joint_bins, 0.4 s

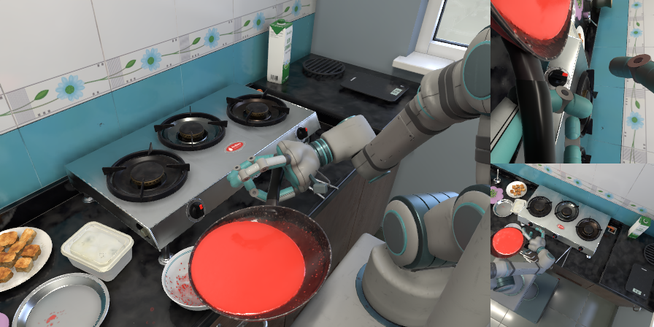R joints 43 -43 58 131 -110 -82 69, 380 56 154, 48 82 -30, 63 -8 78, 66, tips 0 13 152, 50 29 179, -50 29 179. Camera -23 537 696, 51 -62 -60, -77 -64 1

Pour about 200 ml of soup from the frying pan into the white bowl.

129 129 128 127 127 127 129 99 128 128 128 128 128 128 128 128 128
